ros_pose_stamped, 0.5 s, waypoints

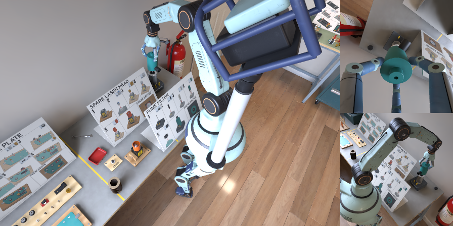R 435 -322 294, 0 0 -100, 38 93 0, 62, tips 0 -39 147, 34 19 146, -34 20 146. Base. Camera 72 664 1121, 13 -58 -80, -95 -29 6
pose: {position: {x: 0.4353, y: -0.3224, z: 0.2941}, orientation: {x: 0.191, y: 0.981, z: -0.001, w: 0.002}}
gripper: {position: 0.0620}
thumb: {thumb_x: 0.0000, thumb_y: -0.0390, thumb_z: 0.1465}
index: {index_x: 0.0339, index_y: 0.0189, index_z: 0.1463}
middle: {middle_x: -0.0339, middle_y: 0.0197, middle_z: 0.1461}
base: {forward: 0.0000, left: 0.0000, turn_left: 0.000}

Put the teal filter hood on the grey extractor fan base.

pose: {position: {x: 0.4370, y: -0.3222, z: 0.2063}, orientation: {x: 0.199, y: 0.980, z: 0.003, w: -0.003}}
gripper: {position: 0.0471}
thumb: {thumb_x: 0.0000, thumb_y: -0.0275, thumb_z: 0.1438}
index: {index_x: 0.0207, index_y: 0.0103, index_z: 0.1423}
middle: {middle_x: -0.0210, middle_y: 0.0110, middle_z: 0.1422}
